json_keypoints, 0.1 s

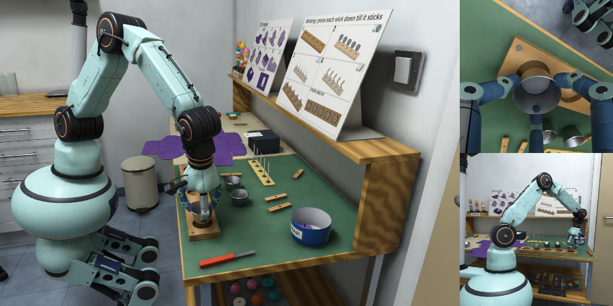R 320 -372 62, 0 18 -98, 0 98 18, 48, tips 0 -31 146, 28 16 146, -28 16 146. Base. Camera 249 -1064 503, 19 91 -38, 98 -21 -1
{"arm": {"points": [319.3, -393.8, 179.8, 319.9, -405.6, 55.6, 319.8, -338.6, 67.9], "thumb": [0.0, -30.8, 146.4], "index": [28.4, 16.1, 146.1], "middle": [-28.5, 16.0, 146.3]}, "base": [0.0, 0.0, 0.000]}

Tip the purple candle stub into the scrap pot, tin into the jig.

{"arm": {"points": [319.5, -385.8, 175.9, 319.1, -398.8, 53.6, 319.1, -345.7, 59.7], "thumb": [0.0, -22.5, 143.8], "index": [17.9, 10.0, 142.9], "middle": [-18.6, 10.4, 143.0]}, "base": [0.0, 0.2, 0.000]}
